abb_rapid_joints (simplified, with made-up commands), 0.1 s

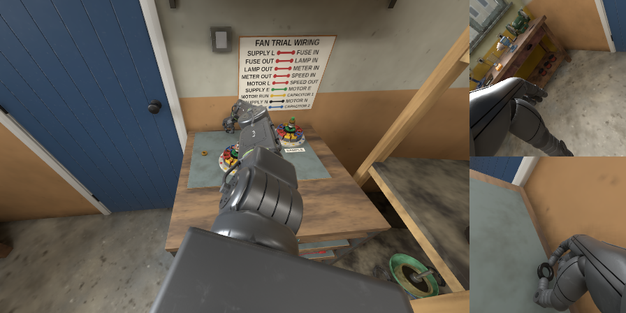R joints 26 81 -55 24 -41 42 135, 306 -817 872, -1 0 -100, 83 -56 -1, 12, tips 14 22 90, 15 56 91, 6 37 53, -8 35 48, -18 34 44. L joints -29 128 25 121 78 -44 66, 505 262 1066, 0 0 -100, -100 0 0, 81, tips 13 10 103, 18 -89 104, 3 -90 105, -11 -90 102, -24 -88 86. Torso joints 729. Base. Head -75 43. Camera 74 -82 1405, 19 -70 -68, -97 -26 0
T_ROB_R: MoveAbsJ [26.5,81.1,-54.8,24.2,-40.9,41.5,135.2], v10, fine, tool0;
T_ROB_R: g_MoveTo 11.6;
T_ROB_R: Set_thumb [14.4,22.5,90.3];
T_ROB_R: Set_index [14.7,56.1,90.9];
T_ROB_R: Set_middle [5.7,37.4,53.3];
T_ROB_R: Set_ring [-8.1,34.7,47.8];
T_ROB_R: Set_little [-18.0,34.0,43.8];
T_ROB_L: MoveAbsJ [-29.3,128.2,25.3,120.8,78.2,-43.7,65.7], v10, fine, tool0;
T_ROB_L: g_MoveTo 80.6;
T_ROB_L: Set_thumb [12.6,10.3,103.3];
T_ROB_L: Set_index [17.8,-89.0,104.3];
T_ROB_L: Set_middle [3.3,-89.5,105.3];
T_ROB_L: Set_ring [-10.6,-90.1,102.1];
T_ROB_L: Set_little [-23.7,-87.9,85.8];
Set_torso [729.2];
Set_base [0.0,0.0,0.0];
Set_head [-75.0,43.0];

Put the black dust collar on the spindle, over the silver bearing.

T_ROB_R: MoveAbsJ [16.3,93.0,-57.0,38.5,-23.6,41.3,127.9], v600, fine, tool0;
T_ROB_R: g_MoveTo 0.0;
T_ROB_R: Set_thumb [15.3,33.3,85.9];
T_ROB_R: Set_index [16.5,45.2,86.3];
T_ROB_R: Set_middle [5.8,37.5,53.3];
T_ROB_R: Set_ring [-8.6,35.3,47.1];
T_ROB_R: Set_little [-17.7,34.1,43.8];
